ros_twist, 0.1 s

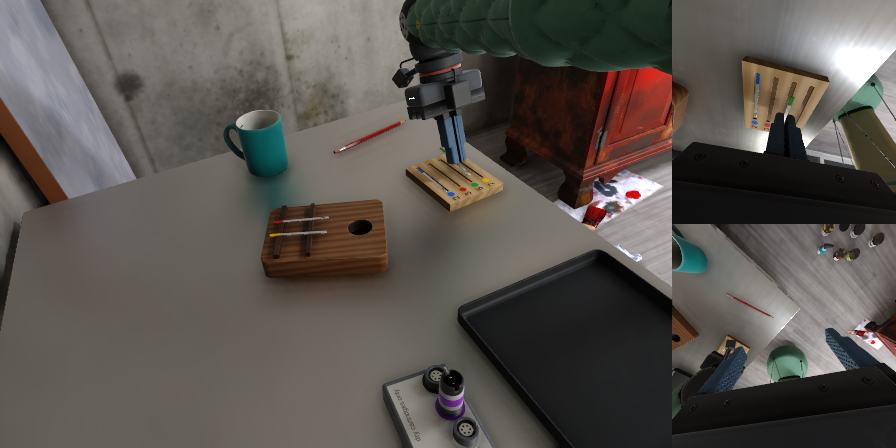R 896 -166 1145, 0 0 -100, 0 -100 0, 110. L 759 77 904, -23 28 -93, -77 -64 0, 3. Camera 744 758 1314, 25 -74 -62, -97 -24 -11

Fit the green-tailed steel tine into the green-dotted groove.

right_twist: {linear: {x: 0.000, y: 0.000, z: 0.000}, angular: {x: 0.00, y: 0.00, z: 0.00}}
right_gripper: {position: 0.110}
left_twist: {linear: {x: -0.005, y: -0.001, z: -0.032}, angular: {x: -0.05, y: -0.03, z: -0.09}}
left_gripper: {position: 0.000}
